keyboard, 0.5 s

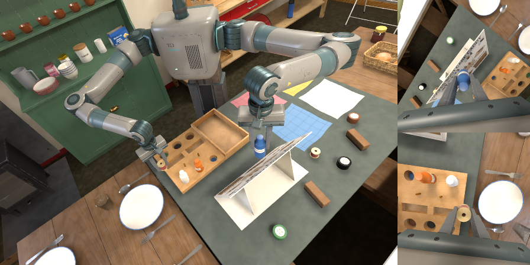R -348 855 559, 0 100 0, -80 0 -60, 38. L 92 623 450, 0 100 -1, -99 0 15, 37. Base. Camera 985, -15 75 65, 98 19 0

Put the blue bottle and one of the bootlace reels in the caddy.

R> x3 L> a67 f66 w62 e7 x4
